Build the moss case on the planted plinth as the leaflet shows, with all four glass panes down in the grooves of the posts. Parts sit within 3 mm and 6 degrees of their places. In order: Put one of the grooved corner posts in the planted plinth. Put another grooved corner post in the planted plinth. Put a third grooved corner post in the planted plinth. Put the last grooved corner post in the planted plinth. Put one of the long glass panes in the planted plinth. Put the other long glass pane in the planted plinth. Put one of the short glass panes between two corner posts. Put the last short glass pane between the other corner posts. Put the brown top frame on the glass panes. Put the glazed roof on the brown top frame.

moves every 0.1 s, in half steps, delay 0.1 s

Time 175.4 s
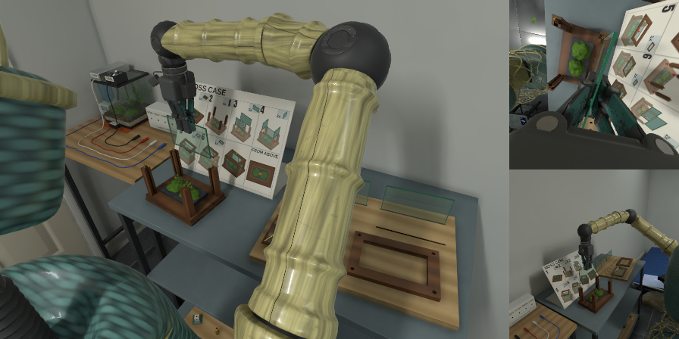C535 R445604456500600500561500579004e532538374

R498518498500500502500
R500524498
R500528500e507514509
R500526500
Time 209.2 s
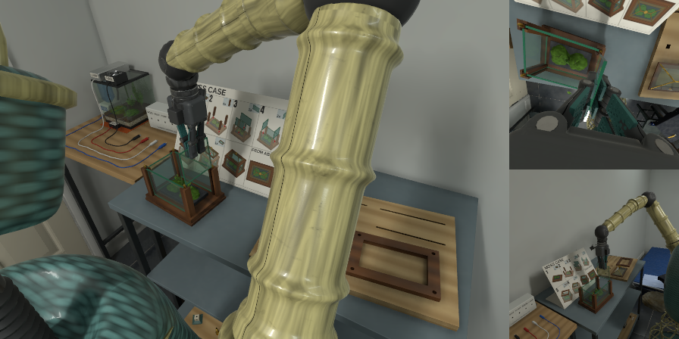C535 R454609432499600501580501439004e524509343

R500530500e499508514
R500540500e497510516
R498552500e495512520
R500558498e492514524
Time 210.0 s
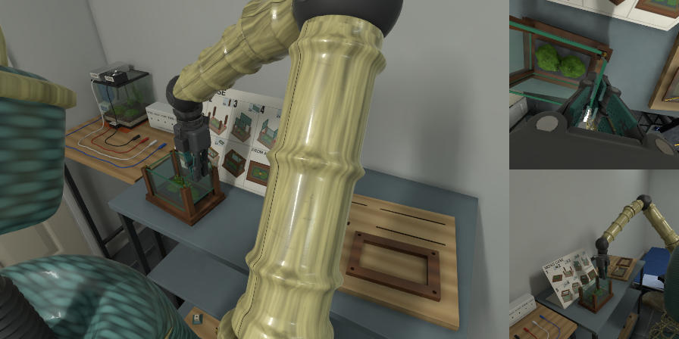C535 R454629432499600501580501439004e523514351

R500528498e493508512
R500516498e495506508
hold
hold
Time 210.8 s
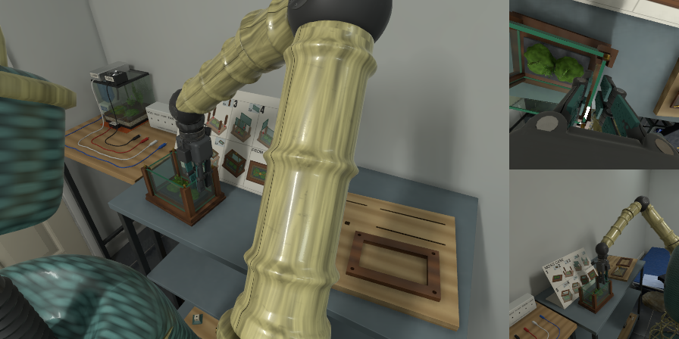C535 R454636432499600500580501439025e522516355

R500482500
R500454500
R515434489502492500500e526482464
R542432473502480500500e559486450
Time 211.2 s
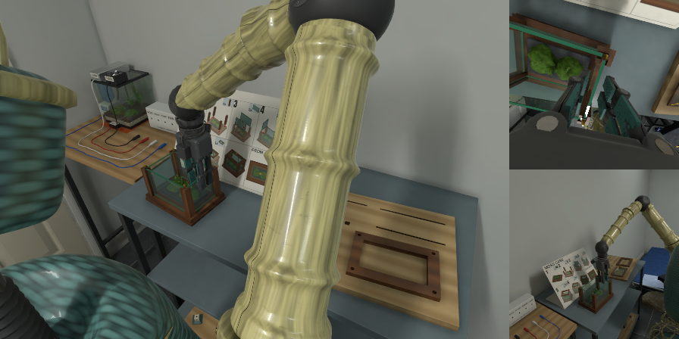C535 R454632432499600500580501439026e522514352

R573452455500468500500e586496444
R594480442498458498500e606508441
R602502437500452498500e616520441
R607512433500450500500e618528438
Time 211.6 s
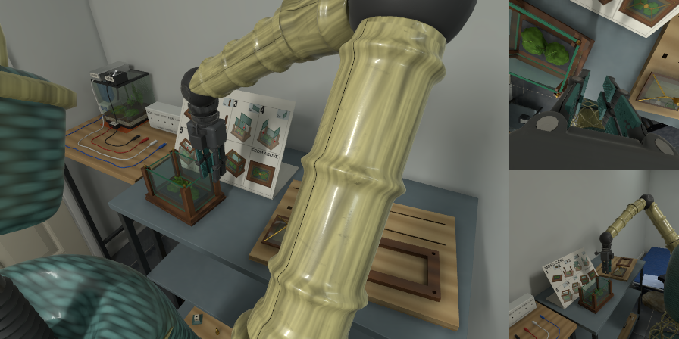C535 R468621423499600501591501458026e539513340

R607514433498450500526e617536432
R609514433498450498500e613544427
R609516433498452498500e611550423
R607516433498452498500e608554417
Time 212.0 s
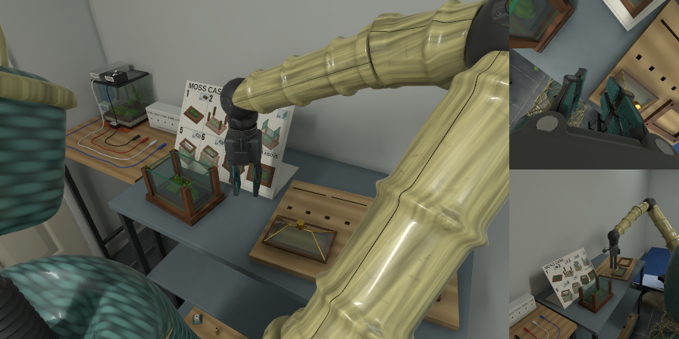C535 R491624409499600501600501494047e565521325

R607516433500450498500e602562413
R607516433500450498500e596570406
R607516433498450498500e591576402
R607516433498450498500e583584399
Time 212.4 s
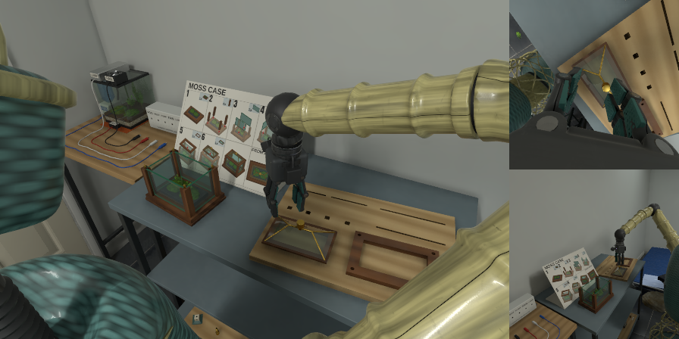C535 R511627396499600501597501526052e588534305

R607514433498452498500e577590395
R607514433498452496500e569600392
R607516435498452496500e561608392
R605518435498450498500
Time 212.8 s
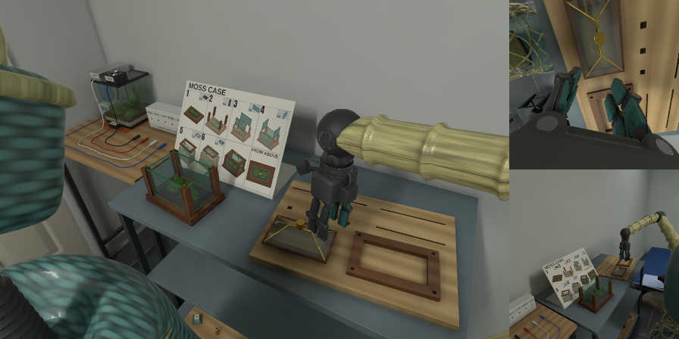C535 R537630380499600501578500562052e605555281

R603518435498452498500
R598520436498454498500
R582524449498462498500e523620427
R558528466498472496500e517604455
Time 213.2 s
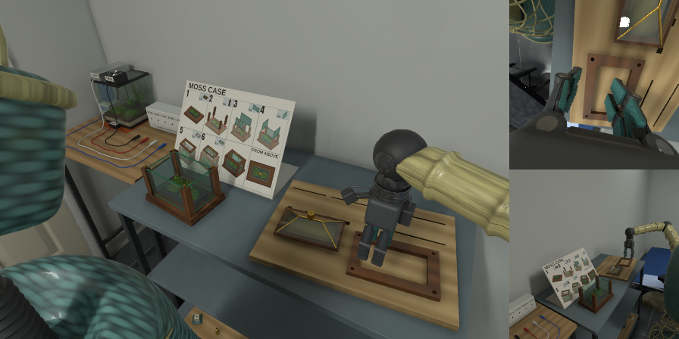C535 R559634365499600501551500586052e614582258

R533522480498484496500
R513510491
hold
hold
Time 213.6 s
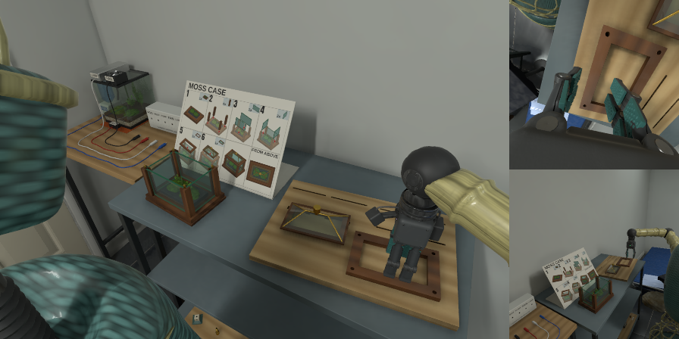C535 R568639360500600500539500592052e616597251

hold
hold
hold
R496500502
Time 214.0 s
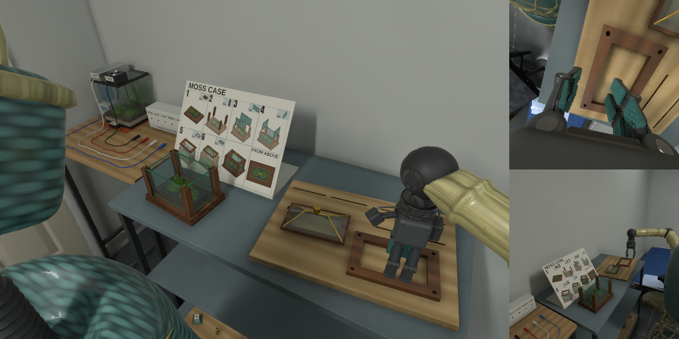C535 R568639360500600500540500592052e616597251

hold
R498500502
hold
hold
R498518502
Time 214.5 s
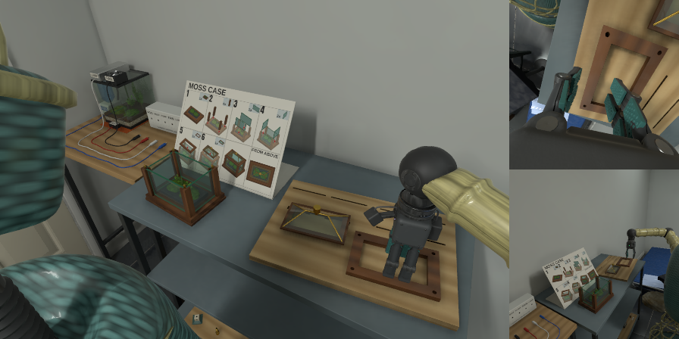C535 R567639360500600500540500592052e616596252

R496538500500500500488
R496550500
R498552500
R498546500
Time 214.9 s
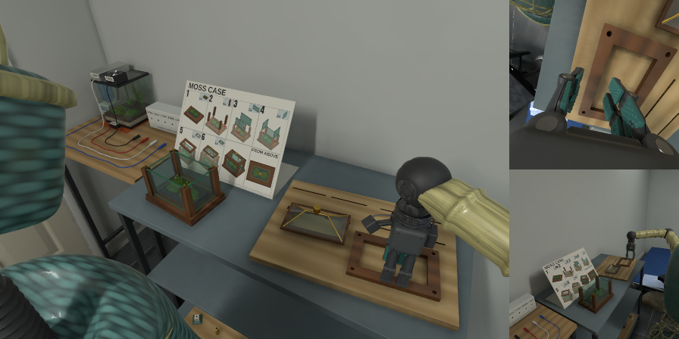C535 R567646360500600500540500592040e616598252

R498536500
R500518500
R500506500
hold
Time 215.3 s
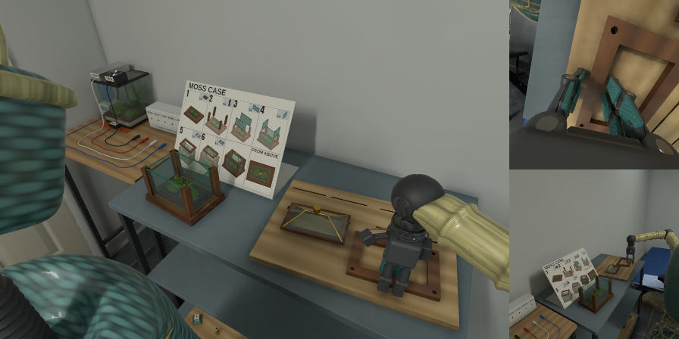C535 R567654360500600500540500592040e617601251

R498498500500500500460
hold
hold
hold
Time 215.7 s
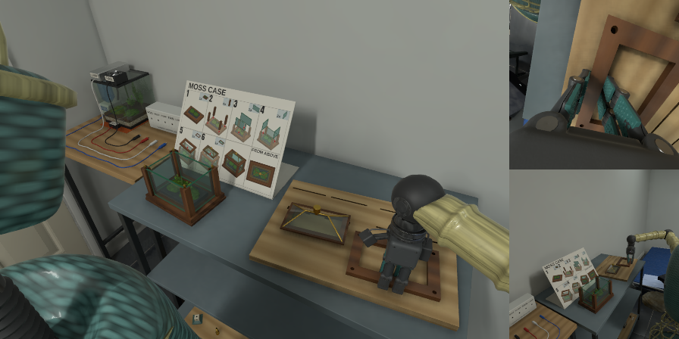C535 R567654360500600500540500592024e617601251

hold
hold
R498482502
R496462502
R486440507
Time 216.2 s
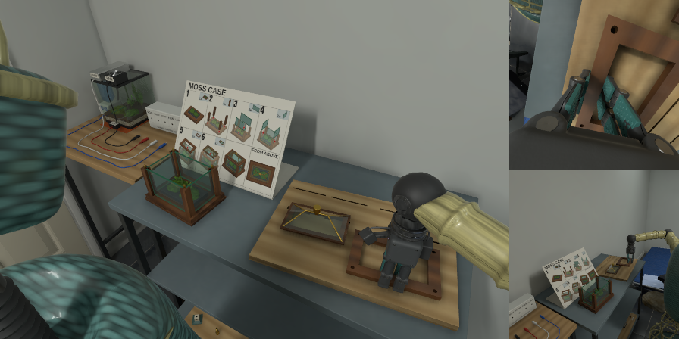C535 R567651360500600500540500592023e617600251

R471426514500502500500
R442426530500504500500
R413436544500504500500e481380579
R394452555500504500500e474374594
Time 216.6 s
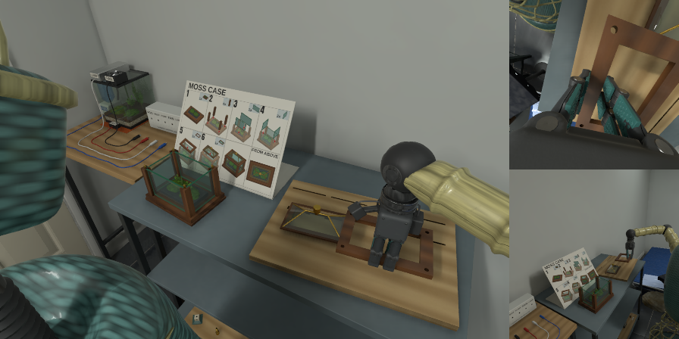C535 R558637365500600500541500591023e615587258

R388466559500506500500e465382606
R386476559502506502500
R386480559502506502500
R386480559502506502500e441410608
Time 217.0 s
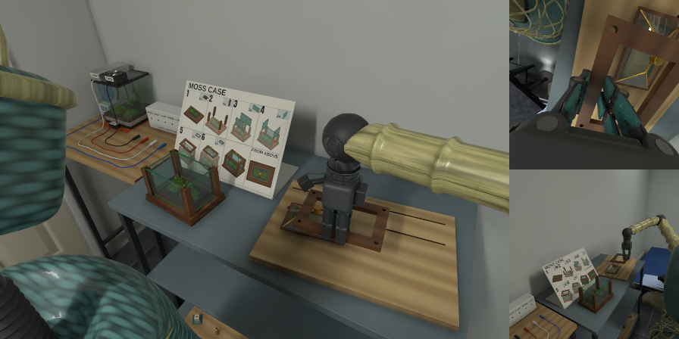C535 R534630378501600499545500589023e608560281

R384480560502506502500e437420610
R384480560502506502500e429428608
R386480559502506502500e423436603
R386480559502506502500e421444599
